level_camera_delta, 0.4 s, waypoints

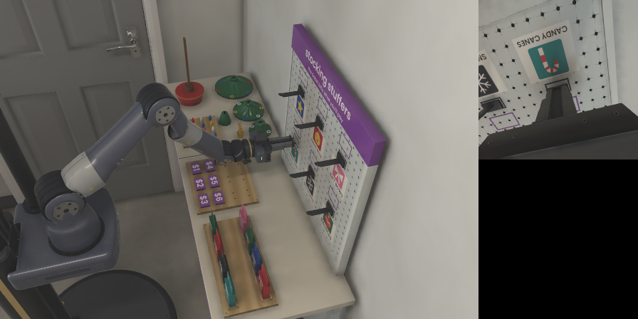R 158 1002 1085, 97 0 24, -24 0 97, 15. Base. Camera 1177, 0 71 71, 100 0 0

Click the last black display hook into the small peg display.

R513500503500500500485 B500500500
